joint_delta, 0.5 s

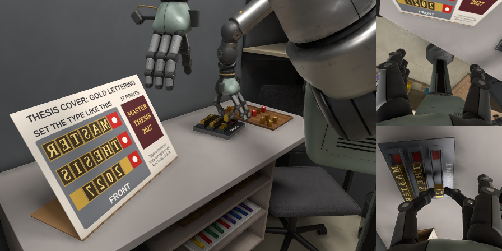R joints -28 130 3 122 -48 17 -30, 397 -409 929, -6 1 -100, -98 18 6, 13, tips 0 -17 144, 23 82 144, 0 15 146, -23 86 142. L joints 145 20 -108 113 -71 48 -87, 408 51 1179, 0 0 -100, 0 -100 0, 126, tips 0 76 145, 23 -74 147, 0 -74 147, -23 -74 147. Torso joints 718. Base. Camera 147 613 1316, 35 -85 -39, -92 -38 1

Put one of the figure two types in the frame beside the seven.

R487500504500504488509487t500513494i500500500m500478490r500500500 B500500500
